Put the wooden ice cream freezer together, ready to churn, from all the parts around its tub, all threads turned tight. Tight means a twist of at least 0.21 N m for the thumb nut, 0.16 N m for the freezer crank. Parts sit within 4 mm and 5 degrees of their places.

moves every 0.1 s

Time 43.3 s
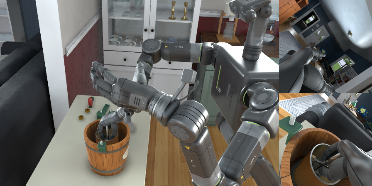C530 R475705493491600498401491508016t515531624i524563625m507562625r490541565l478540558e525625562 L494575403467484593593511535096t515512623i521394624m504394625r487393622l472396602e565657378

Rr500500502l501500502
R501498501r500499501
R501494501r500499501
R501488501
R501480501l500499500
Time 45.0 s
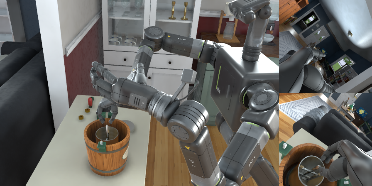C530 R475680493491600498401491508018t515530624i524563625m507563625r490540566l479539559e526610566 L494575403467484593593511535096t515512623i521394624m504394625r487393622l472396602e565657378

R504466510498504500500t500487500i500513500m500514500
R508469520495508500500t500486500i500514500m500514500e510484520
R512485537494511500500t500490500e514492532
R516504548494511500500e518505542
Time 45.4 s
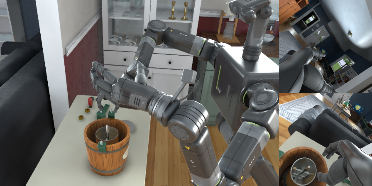C530 R477669501490599493402491518048t515515625i524579625m507579625r490540566l479539559e530604574 L494575402467484593593511535096t515512623i521394624m504394625r487393622l472396602e565657378

R518517555494511500500e522511546
R518518555494511500500
R518517553494510500500
R519517553494510501500
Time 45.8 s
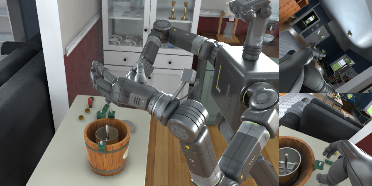C530 R483676523489598486406494533051t515514625i524580625m507580625r490540566l479539559e539610593 L494575403467484593593511535096t515512623i521394624m504394625r487393622l472396602e565657378

R519518554494511501500e536514540
R519517554494511501500e538511538
R519517553495510501500
R519519552495510502500
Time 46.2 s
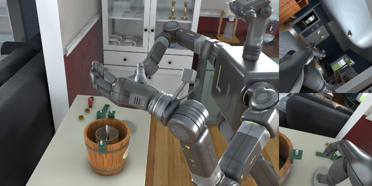C530 R490683544485597480412496547051t515514625i524580625m507580625r490540566l479539559e555615610 L494575403467484593593511535096t515512623i521394624m504394625r487393622l472396602e565657378

R517525549494511503500
R515533545494513503500
R511542534494513503500
R506549523494513503500e501514500
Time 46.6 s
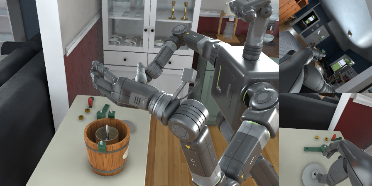C530 R495697562477594475421498562051t515514625i524580625m507580625r490540566l479539559e569622618 L494574403467484593593511535096t515512623i521394624m504394625r487393622l472396602e565657378

R502555511494512503500
R498554502495511504500
R498546498496509503500
R499534498497507502500e489524490
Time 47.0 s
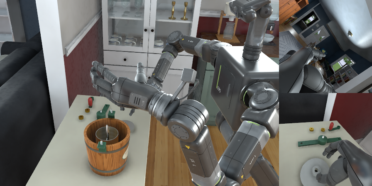C530 R494718565469591472432500573051t515514625i524580625m507580625r490540566l479539559e562631614 L494575403467484593593511535096t515512623i521394624m504394625r487393622l472396602e565657378

R500518499
R501506500500501501500
R500499500
hold
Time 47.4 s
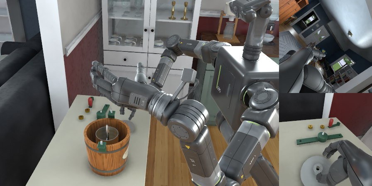C530 R494723565467590472434500575051t515514625i524580625m507580625r490540566l479539559e561635612 L494575403467484593593511535096t515512623i521394624m504394625r487393622l472396602e565657378

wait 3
R500499499
hold
hold
R501499500
hold
hold
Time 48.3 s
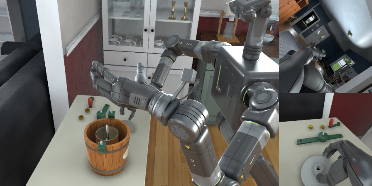C530 R494723564467590472434500575051t515514625i524580625m507580625r490540566l479539559e561635612 L494575403467484593593511535096t515512623i521394624m504394625r487393622l472396602e565657378

R500506499
R498515497
R497522496499501500500
R496523495
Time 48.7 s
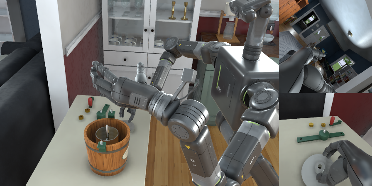C530 R493729563467590472434500576051t515514625i524580625m507580625r490540566l479539559e559638610 L494575403467484593593511535096t515512623i521394624m504394625r487393622l472396602e565657378

R497520496
R498514498e498512495
R500506499e501508498
R501502500e502504500
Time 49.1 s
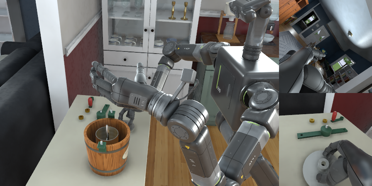C530 R492735562467590471435501576051t515514625i524580625m507580625r490540566l479539559e558643608 L494575403467484593593511535096t515512623i521394624m504394625r487393622l472396602e565657378

R501499500
hold
hold
Rt500507500i500495500m500495500
Rt500513500i500489500m500489500
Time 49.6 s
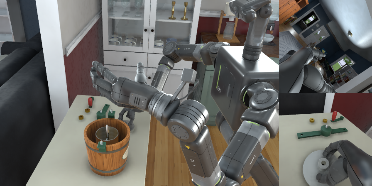C530 R492735562467590471435500576049t515515625i524579625m507579625r490540566l479539559e558643608 L494575403467484593593511535096t515512623i521394624m504394625r487393622l472396602e565657378

Rt500513500i500488500m500488500
Rt500511500i500489500m500489500
Rt500504499i500498500m499498500r500500499
Rt501507498i499498499m499499499r500500497l500501498
Rt501511497i499497499m499497498l501500497
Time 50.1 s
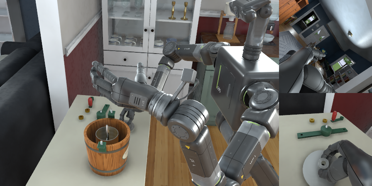C530 R492735562467590471435500576027t515526624i524568625m506568625r490540565l479539559e558643608 L494575403467484593593511535096t515512623i521394624m504394625r487393622l472396602e565657378

Rt501510497i499496499m500496498r500500497l501501497
Rt501510497i500494498m500494498r500500497l501501498
Rr500500497l501501498
Rr500500497l500500498
Rt501511498i499495499r500500497l500500498
hold
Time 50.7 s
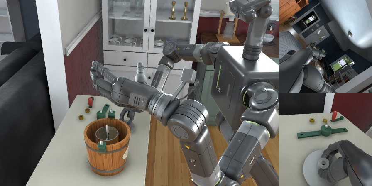C530 R492735562467590471435500576025t515527624i524568625m506568625r490540559l479540553e558643608 L494575403467484593593511535096t515512623i521394624m504394625r487393622l472396602e565657378

R500497500r500501498l500501498
R500486500
R500472500
R501457501500499500500r500501499l500501499
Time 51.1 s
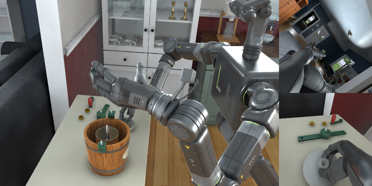C530 R492728562467590471435500576025t515527624i523568625m506568625r490541558l479541552e559641609 L494575403467484593593511535096t515512623i521394624m504394625r487393622l472396602e565657378

R501446500500497500500e515473516
R501441500500496500500e516471515
R501441500500496500500t500511497r499501499e517474513
R500441500500497500500e519477513
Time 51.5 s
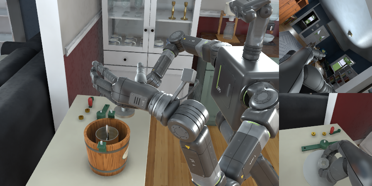C530 R492705562469590470431500573025t515527624i523568625m506568625r490542556l478542551e565630616 L494575403467484593593511535096t515512623i521394624m504394625r487393622l472396602e565657378

R500440500500497500500e519480511
R500441498500496500500e516482508
R499442494500496500500
R495446482500495500500
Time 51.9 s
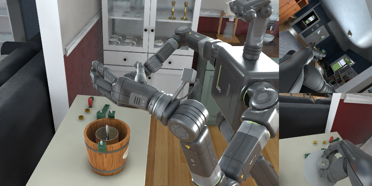C530 R492681561470590469428500569025t515527624i523568625m506568625r490542556l478542551e572623619 L494575403467484593593511535096t515512623i521394624m504394625r487393622l472396602e565657378

R491454469500495500500
R488468457500495500500
R486480448500496500500e456490477
R484491445500496500500e452491470
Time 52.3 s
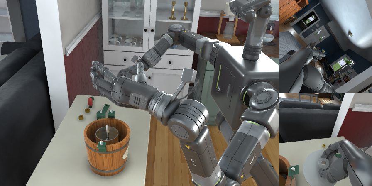C530 R487670542473590467423500564025t515527624i523568625m506568625r490542556l478542551e560619613 L494575403467484593593511535096t515512623i521394624m504394625r487393622l472396602e565657378

R484496444499497500500
R485498444499497500500
R486498443500497501500
R486497444500496501500e463498458
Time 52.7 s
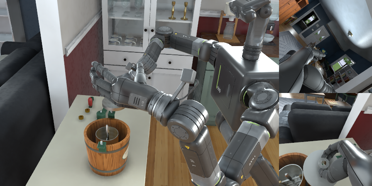C530 R481669519474590465420500560025t515527624i523568625m506568625r490542556l478542551e542618597 L494575403467484593593511535096t515512623i521394624m504394625r487393622l472396602e565657378

R486498444500496500500e466497455
R486498445499496500500e470499453
R487501448500497500500e475502456
R491509464500497501500e484506468
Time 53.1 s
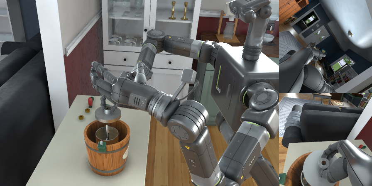C530 R476670497476590464417501556025t515527624i523568625m506568625r490542556l478542551e530618578 L494575403467484593593511535096t515512623i521394624m504394625r487393622l472396602e565657378

R495519481e491511480
R499516495
hold
hold
